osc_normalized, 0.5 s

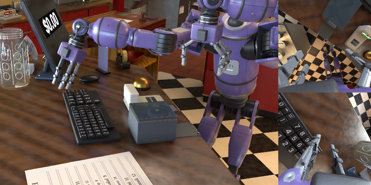R 657 -555 203, 35 -21 -91, 3 -97 23, 40. L 562 20 357, 0 0 -100, 0 -100 0, 128. Camera 1717 386 759, -81 -43 -39, -49 87 5

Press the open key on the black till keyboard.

[-0.035, -0.031, -0.102, 0.000, 0.000, 0.000, 0.38, 0.000, 0.000, 0.000, 0.000, 0.000, 0.000, -1.00]
